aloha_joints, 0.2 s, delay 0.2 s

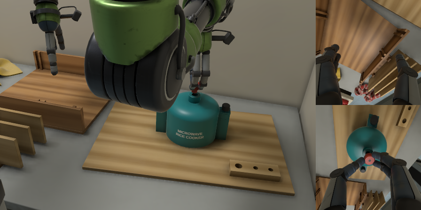R joints 27 -2 101 19 -70 147, 465 -387 974, -8 0 -100, -99 -6 8, 15, tips 0 -15 144, 12 16 146, -12 17 146. L joints -21 42 40 18 -112 29, 600 -12 986, 8 -2 -100, -99 -11 -7, 126, tips 0 75 145, 12 -74 147, -12 -74 147. Torso joints 816. Base. Camera -244 -228 1340, 85 -8 -52, -7 -100 3
[-0.367, 0.729, 0.694, 0.318, -1.961, 0.508, 1.00, 0.000, 0.075, 0.145, 0.012, -0.074, 0.147, -0.012, -0.074, 0.147, 0.476, -0.027, 1.770, 0.329, -1.215, 2.572, 0.12, 0.000, -0.015, 0.144, 0.012, 0.016, 0.146, -0.012, 0.017, 0.146, 0.816, 0.000, 0.000, 0.000]

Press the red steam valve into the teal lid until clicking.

[-0.367, 0.729, 0.695, 0.318, -1.962, 0.508, 1.00, 0.000, 0.075, 0.145, 0.012, -0.074, 0.147, -0.012, -0.074, 0.147, 0.471, -0.020, 1.737, 0.315, -1.196, 2.568, 0.00, 0.000, 0.010, 0.131, 0.012, -0.006, 0.137, -0.012, -0.006, 0.136, 0.816, 0.000, 0.000, 0.000]
